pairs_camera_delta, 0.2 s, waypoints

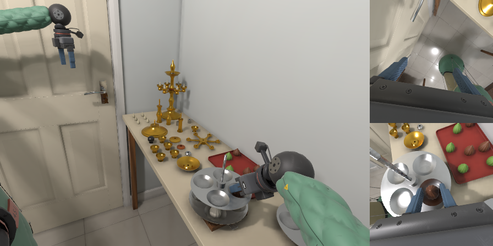R 170 198 612, -30 44 85, 92 -10 37, 40. L -566 -287 964, -6 91 40, 73 32 -60, 110. Base. Camera 521, 6 -91 -40

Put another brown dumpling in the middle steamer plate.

R: position x=+2 y=-4 z=-7
